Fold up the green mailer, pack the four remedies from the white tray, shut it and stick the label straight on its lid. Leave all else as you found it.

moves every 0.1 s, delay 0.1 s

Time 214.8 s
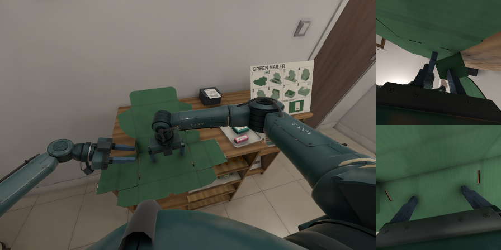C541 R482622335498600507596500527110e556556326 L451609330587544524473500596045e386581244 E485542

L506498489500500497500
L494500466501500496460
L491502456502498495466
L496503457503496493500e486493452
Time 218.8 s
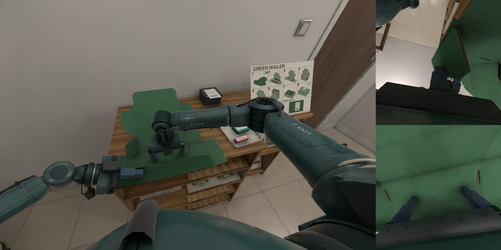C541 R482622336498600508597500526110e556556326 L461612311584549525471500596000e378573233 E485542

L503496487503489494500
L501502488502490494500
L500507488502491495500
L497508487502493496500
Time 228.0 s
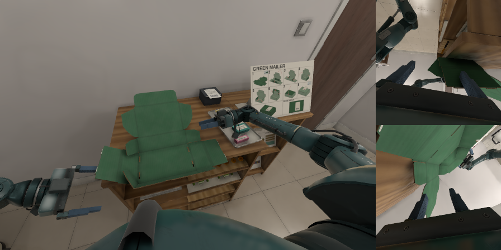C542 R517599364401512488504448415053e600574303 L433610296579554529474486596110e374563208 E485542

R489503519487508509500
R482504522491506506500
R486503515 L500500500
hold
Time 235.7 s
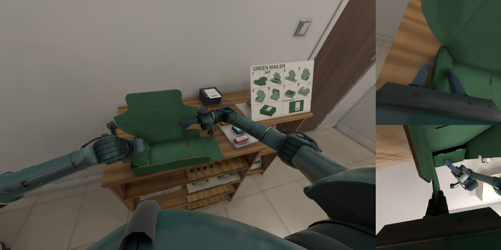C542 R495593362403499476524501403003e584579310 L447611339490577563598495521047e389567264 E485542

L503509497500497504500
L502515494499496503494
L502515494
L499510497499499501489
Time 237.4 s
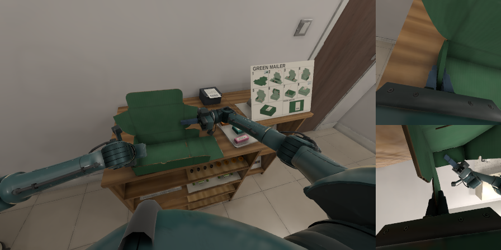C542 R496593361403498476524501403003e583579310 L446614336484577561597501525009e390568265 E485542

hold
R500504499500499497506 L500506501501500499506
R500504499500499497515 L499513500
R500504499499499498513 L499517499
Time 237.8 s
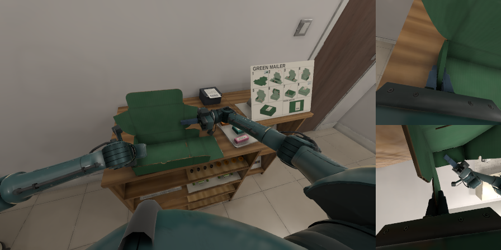C542 R496593362403498476524501403003e583579310 L446615337484577562597501525009e391569265 E485542

R501500501498500499519 L499519498
R505500503 L500523498
R511502504500500498516 L500524498
R516513506502499492500 L500523498499499500500
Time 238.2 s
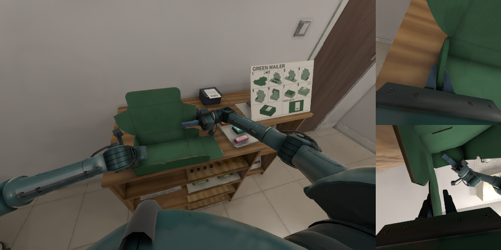C541 R497594362403500475525499403033e584578311 L446618338484576563597500524010e391571264 E485542

R520524506504499485505 L499520499
R522529507505500481500 L499512499501499500506
R522530506506500480505 L499503499
R522528506506500480500 L499501499
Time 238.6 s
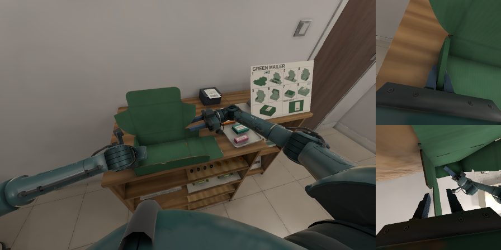C541 R506603364406523475525499403044e589573311 L446618337484577561597500525010e391570264 E485542

R522525505506500482500 L500501500
R514516503504500489500 Le500497501
R505506501501500496500
R500501500
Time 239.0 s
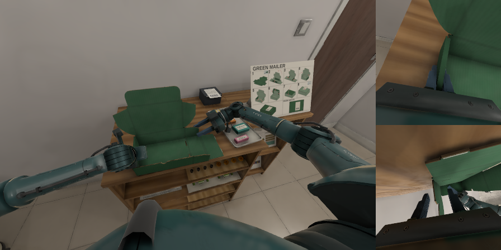C542 R513612365413543478525501403045e591570311 L446618337483577562597500526010e391570264 E485542

hold
R499500499
R499500493
R500501485500501500500
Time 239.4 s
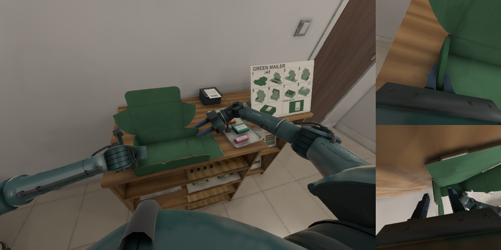C542 R513612364413544477525500403045e592570311 L446618337484577562597500526010e391570264 E485542

R501502479
R501504475
R497504473 L500503499500500500500
R491503473500500499503
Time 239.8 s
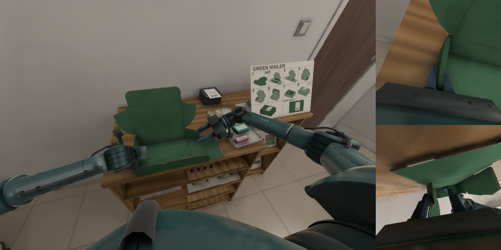C542 R513613356413544479524501403046e599571306 L446618337484577562597500525010e391570264 E485542

R485501475501500495500
R482500478502500490509
R478500482502503486500e502483507
R477500486502508486509e500481510
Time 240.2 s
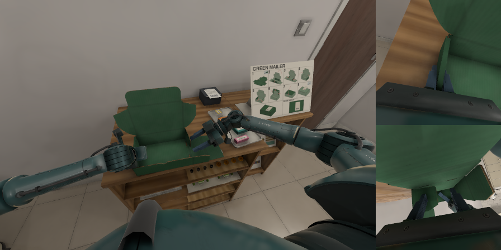C542 R505614345419556482521500402058e603567305 L446618337484577562597500525010e391570264 E485542

R476499491502512487500e496482512
R476499496502514487510e489484515
R476497501501515489500
R478498504500516491511
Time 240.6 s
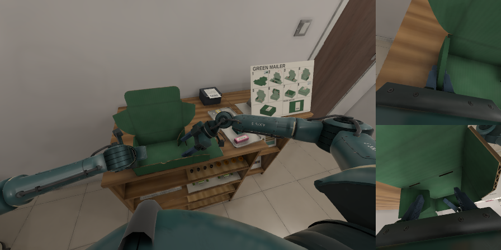C542 R496613342428570497505500400076e601561309 L446618337484577562597500525009e391570264 E485542

R482499506499514494500
R487500506499511497496 L501503500
R500501501500500500500
R514501496500489503500
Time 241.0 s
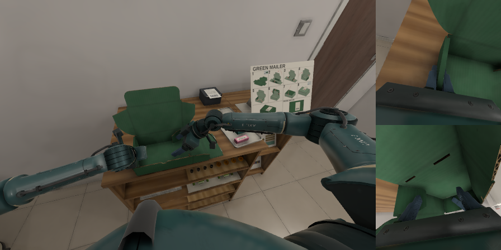C542 R490613344434575508489500401081e595558314 L446618337483577561597500526009e391570264 E485542

R526502495500483507496
R533502497500481511500
R539502505499483514496
R544501509498487516500 L501503499
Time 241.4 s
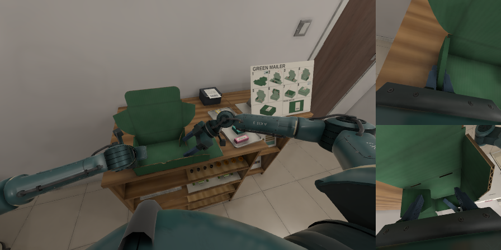C542 R504614343424564489514500401073e604562307 L446618337483577561597500525009e391570264 E485542

R546497499497491515496 L501503494
R546493486498494513500 L502503488
R543492479498496510496 L503503485
R537494477498497507500 L503503485
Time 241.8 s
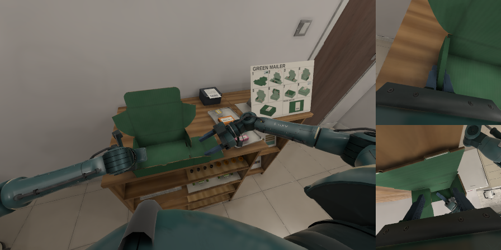C542 R523611339415548479524500403065e615562295 L447618333484577562597500525009e390570263 E485542

R529498471499498505496 L502503485
R519501465 L502503485
R512503464499499501496 L502503490
R507504467
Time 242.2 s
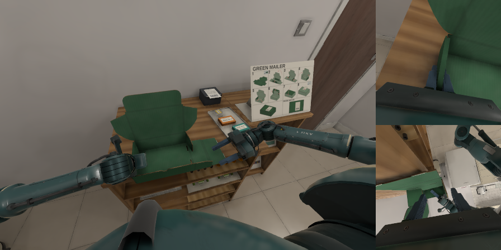C542 R532611327413544477525501403057e622558287 L448618329484577562597500525009e389571261 E485542

R502503477499500500496
R495501487
R480500492500500500496
R470500494
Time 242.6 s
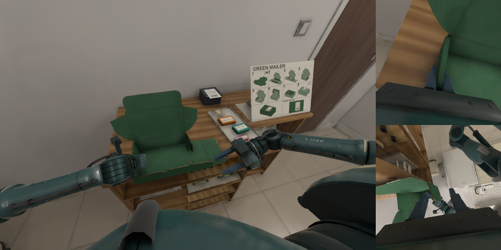C542 R530612318413544477525500403049e625555283 L448618328483577562597500526009e389571261 E485542

R476500501500500500496
R489501511e492505512
R493503519500500500496e491506513
R491504521
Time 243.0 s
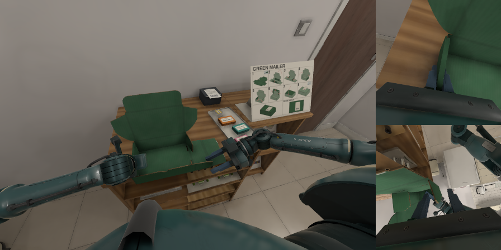C542 R523612321413544477526500403041e622558287 L448618328483577562597500526009e389571261 E485542

R486504520500500500496
R480502519
R474501516501500500496
R472501512
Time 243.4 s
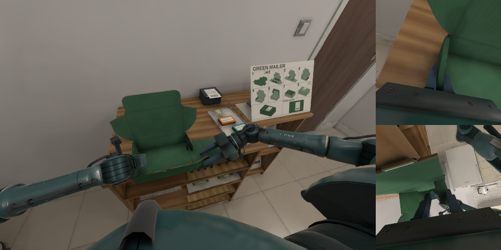C542 R516613329413544477526500403033e616563293 L448618328483577562596500526009e390571261 E485542

R470500508500497500496
R469499504500495500496
R468498496500494500500
R471499488500494501496
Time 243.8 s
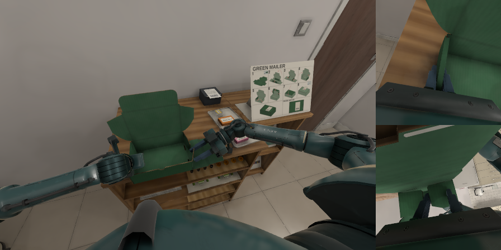C542 R505614331416545468536500407037e606568302 L446618329484577561597500525010e388570260 E485542

R477499482499495501496
R487500481499496500500
R494498483500497500496
R498498487
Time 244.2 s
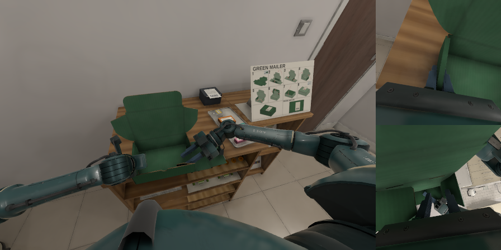C542 R498613324419544462543500410029e602570304 L448618328484577562597500525010e389571261 E485542

R503501503500504500496
R508502518500508500500 L500503499500498500500
R522500521500509500496
R535498515500508500500 L500503499
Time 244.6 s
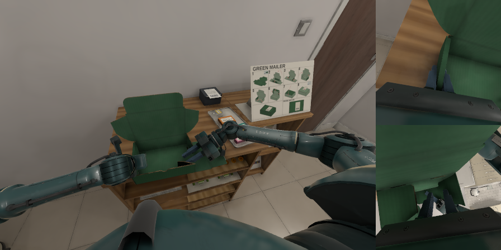C542 R503613328416544469535500406021e606569301 L448618328484577562597500526010e390571261 E485542

R539497509499507500496
R536497505499506501500
R531497497499504503500
R528496489499502505521
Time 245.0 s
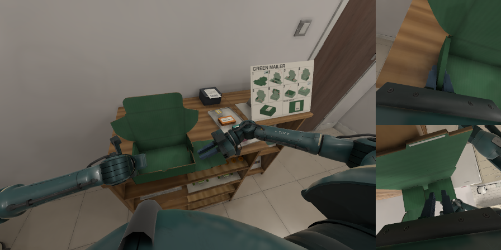C542 R518612330412542476526500403017e616564293 L448618328483577562597500526010e389571261 E485542

R529496481498501507500
R530497478498501508536
R528502477498503509500
R525508477498506509533
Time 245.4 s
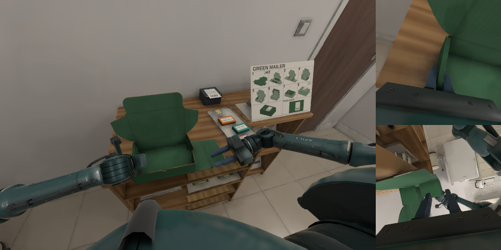C542 R531611321408531478523501403043e624558283 L448618328483577562597500526010e389571261 E485542

R522513477498507509500
R520516478498507509529
R515520481498506507500
R508523486499503504531e499507498
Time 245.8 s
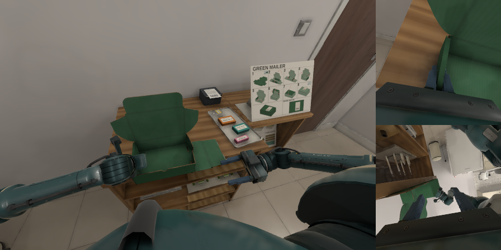C542 R539616313403520487514500401075e627556278 L448618328483577562597500526010e389571261 E485542

R502526491e495514503
R500527495500500500519
R499520498
R498511503500500500504
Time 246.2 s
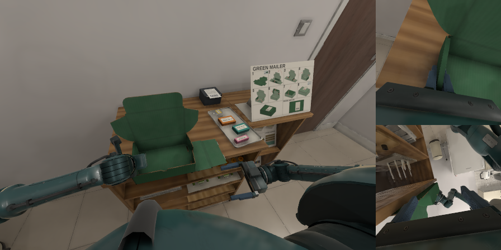C542 R540627310402517488512500401107e626561278 L448618328483577562597500526010e389571261 E485542

R496505511
R495503517
R497502513
hold
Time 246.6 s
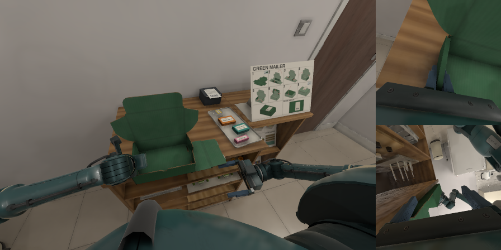C542 R538629314402517488512500401110e623565279 L448618328483577562597500526010e390571261 E485542

R500500501
hold
R500498500500500499500
R501486498500500497500
R501473498501500494500
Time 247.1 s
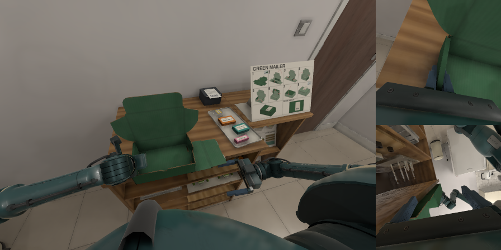C542 R538629315402518488512500401110e623565280 L448618328483577562597500526010e389571261 E485542

R499467501502498489500
R496467504503496485500
R491467505504494485500
R485468505505493486500
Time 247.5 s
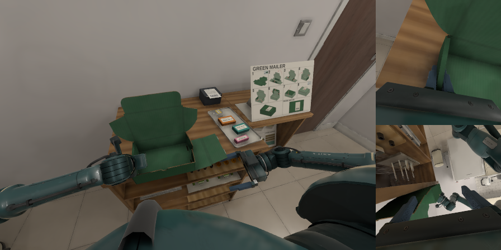C542 R537615315408536485516501401110e628550278 L448618328484577562596500526009e389571261 E485542

R480471505506494488500
R475475505507497489500
R471480503507499491500
R467483502507499492500
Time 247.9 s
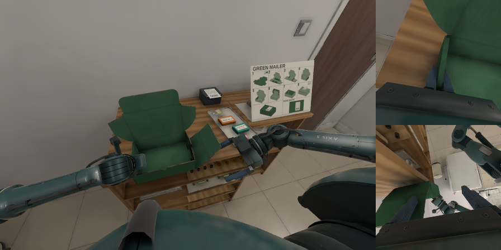C542 R528603317417554484523506403110e627549281 L448618328484577562597499526009e389571261 E485542

R464488503507500492500
R463493505507501493500
R470496507508501494500
R478499509509501493500
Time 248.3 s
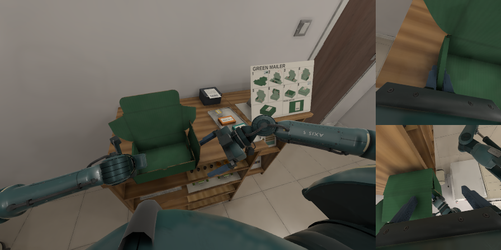C542 R513599319424564490524514404110e620555291 L448618328483577562596499527009e390571261 E485542

R482502509509502494500
R482505507508502495500e485506517
R481506503507501495500
R480506500507501495500
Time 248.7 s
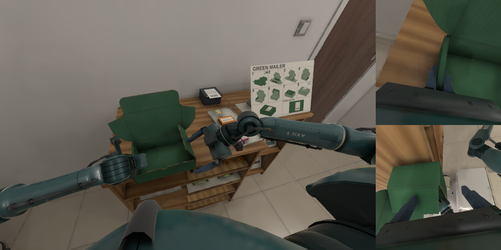C542 R506599322429571500523523405110e615558297 L448618328483577561596500527009e390571261 E485542

R481509497506502494500
R484511496506502494500
R489514496505501494500
R493516497503501494500
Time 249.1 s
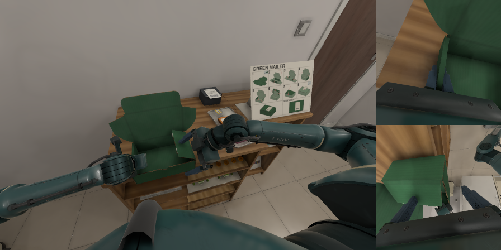C542 R498603322436576511522532408110e606563304 L448618328483577562596500527009e390571261 E485542

R496516498502501494500
R499515499502502494500
R501515500501502493500
R502514500501502492500
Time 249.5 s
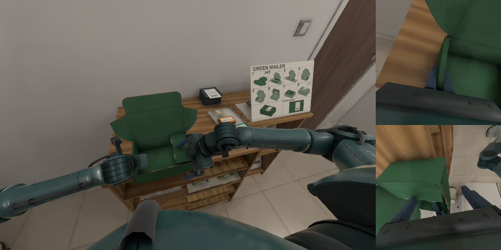C542 R497609321443581516522534408110e602567306 L448618328483577562597500526010e390571261 E485542

R503509501503500491500
R504506502505498489500
R507505504508492486500
R509506506511486484500
